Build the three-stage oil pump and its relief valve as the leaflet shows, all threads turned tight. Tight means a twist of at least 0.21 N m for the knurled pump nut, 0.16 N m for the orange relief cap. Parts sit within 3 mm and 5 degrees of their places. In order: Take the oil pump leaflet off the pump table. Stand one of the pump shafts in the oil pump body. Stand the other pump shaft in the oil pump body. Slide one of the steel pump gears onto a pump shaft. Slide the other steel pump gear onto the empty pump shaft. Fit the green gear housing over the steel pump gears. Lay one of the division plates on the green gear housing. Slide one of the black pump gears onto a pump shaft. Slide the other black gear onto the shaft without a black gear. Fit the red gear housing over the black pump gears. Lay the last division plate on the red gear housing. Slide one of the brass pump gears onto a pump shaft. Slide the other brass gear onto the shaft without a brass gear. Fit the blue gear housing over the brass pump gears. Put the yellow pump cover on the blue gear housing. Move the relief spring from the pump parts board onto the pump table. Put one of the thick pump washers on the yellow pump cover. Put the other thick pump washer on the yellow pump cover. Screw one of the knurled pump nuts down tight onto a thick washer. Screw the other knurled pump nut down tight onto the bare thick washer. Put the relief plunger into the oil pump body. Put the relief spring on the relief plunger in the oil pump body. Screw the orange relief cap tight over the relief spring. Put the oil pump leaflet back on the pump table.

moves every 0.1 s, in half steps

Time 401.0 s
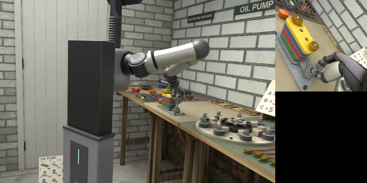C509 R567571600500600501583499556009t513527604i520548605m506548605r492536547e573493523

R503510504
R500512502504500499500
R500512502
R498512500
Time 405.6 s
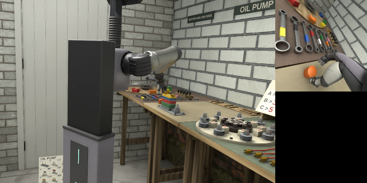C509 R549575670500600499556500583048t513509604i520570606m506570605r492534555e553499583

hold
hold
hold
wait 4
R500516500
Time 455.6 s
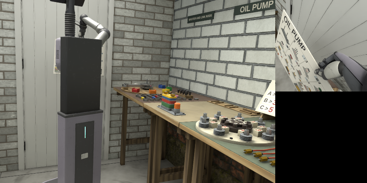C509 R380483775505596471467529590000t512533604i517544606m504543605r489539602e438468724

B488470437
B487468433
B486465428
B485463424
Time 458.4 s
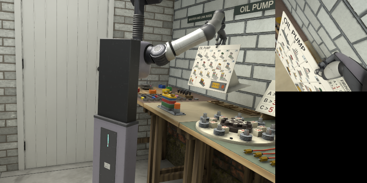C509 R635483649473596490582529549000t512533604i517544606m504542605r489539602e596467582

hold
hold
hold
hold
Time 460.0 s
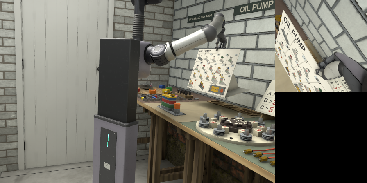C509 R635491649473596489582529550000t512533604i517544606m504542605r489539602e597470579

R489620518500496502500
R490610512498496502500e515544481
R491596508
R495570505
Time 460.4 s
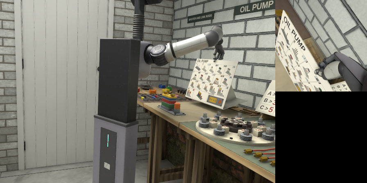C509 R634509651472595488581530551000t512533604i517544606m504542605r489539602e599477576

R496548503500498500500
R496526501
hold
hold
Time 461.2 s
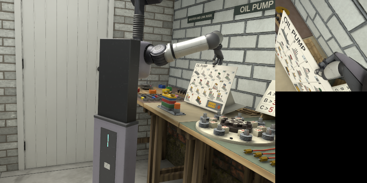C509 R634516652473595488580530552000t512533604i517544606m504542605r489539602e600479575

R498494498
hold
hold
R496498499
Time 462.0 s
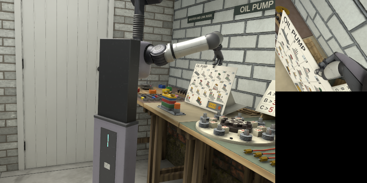C509 R634517651472595488580530552000t512533604i517544606m504542605r489539602e600480575

R496512501
R498512500
R498512500
R496496501
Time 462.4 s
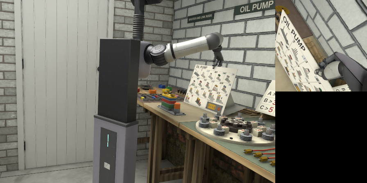C509 R634518651473595488580529552000t512533604i518543606m503542604r489539602e600480574

hold
hold
hold
hold
hold
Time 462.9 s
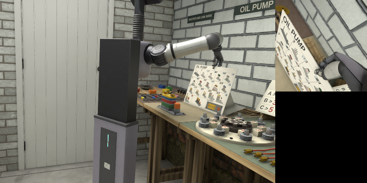C509 R634518651472595488580530552000t512533604i518543606m503542604r489539602e600480574

R509502505
R520506509m500498499r503493497
R531512513
R537516516t498528485r502494497
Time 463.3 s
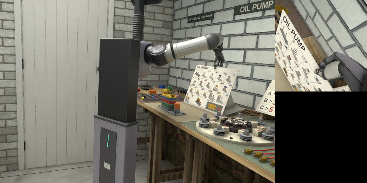C509 R637519653472595488580530552000t512533604i518543606m503542604r491539602e601480576

R540520517r500497498
R542522517
R542524517
R539524515r500495497
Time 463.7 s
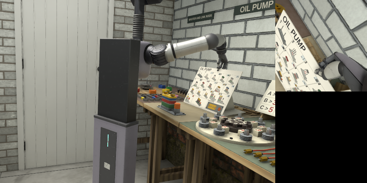C509 R644522656472595488580530552000t512534604i518544606m503543605r490540602e601480582

R533522513
R526518510
R516512507t499527486i498477488m501497499r502493496
hold
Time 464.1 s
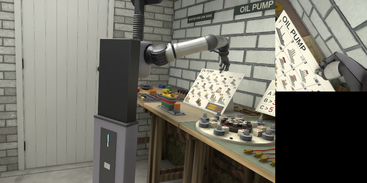C509 R648525657472595487580530552000t512534604i517544606m503543605r490540602e602481586

hold
Rr501495497
hold
hold
R500500500500500500500
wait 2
R498500502
Rt499517493i499486494m500498499r500497498
Rt500503499i500497499m500499500r500499500
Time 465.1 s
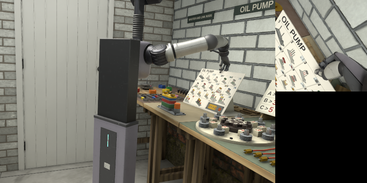C509 R648525657472595488580530552000t512533604i517544606m504543605r490541602e602481587

Rt500499500i500501500m500501500r500501500
Rt500498500i500503500m500503500r500503500
R498500500t499497500i500504500m500504500r500504500
Rt500495500i500508500m500507500r500509500
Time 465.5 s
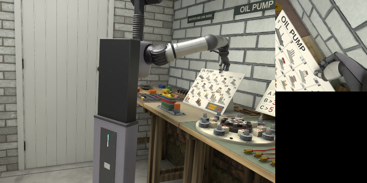C509 R648525657472595488580530552005t512529605i517547606m504546605r490545602e602481587

Rt500485499i500515499m500514500r500514500
Rt500482499i500515499m500516500r500517500
Rt500489500
Rt500497500i500505500r500508500
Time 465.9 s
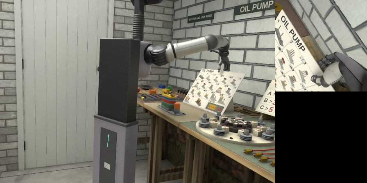C509 R648525657472595488580530552036t512514604i518563605m504562605r490562602e602481586

hold
hold
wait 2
R498492500
R502482502
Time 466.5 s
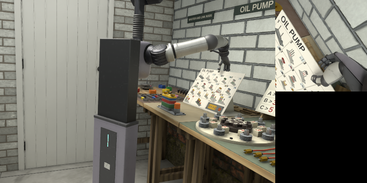C509 R648525657472595488580530552036t512515604i518564605m504563605r490564602e602481586

R509466505
R513450506502502500500
R507434505
R487418496
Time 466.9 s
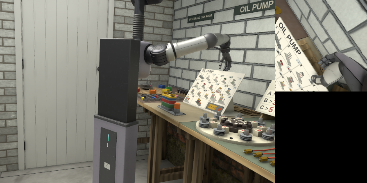C509 R650518658472595489580530551036t512515604i518564605m504563605r490564602e601479589

R460414483500502498500
R429420468
R410436459500504498500e491488426
R407450457e491496426
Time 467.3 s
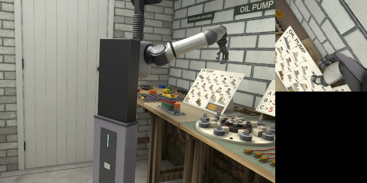C509 R640506654473596489581529550036t512515604i518564605m504563605r490564602e599474583

R419462465
R439474474
R459484485
R476490492
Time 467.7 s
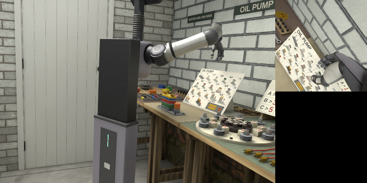C509 R631502650473596489582529550036t512515604i518564605m504563605r490564602e598474575

R489494496498500502500
hold
hold
hold
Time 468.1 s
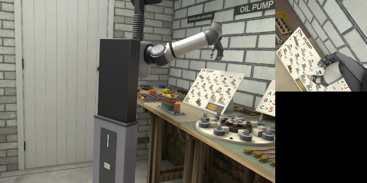C509 R631502649472595489582530550036t512515604i518564605m504563605r490564602e598474574

hold
R496500501
hold
hold
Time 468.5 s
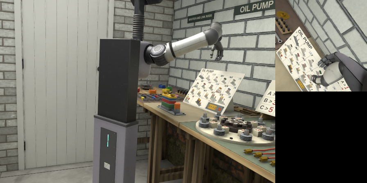C509 R631502649472595489582530550036t512515604i518564605m504563605r490564602e598474574

hold
hold
hold
hold
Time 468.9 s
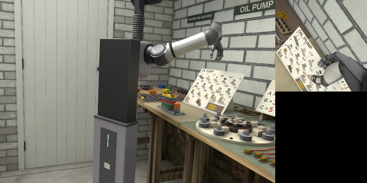C509 R631502649472595489582530550036t512515604i518564605m504563605r490564602e598474574

done
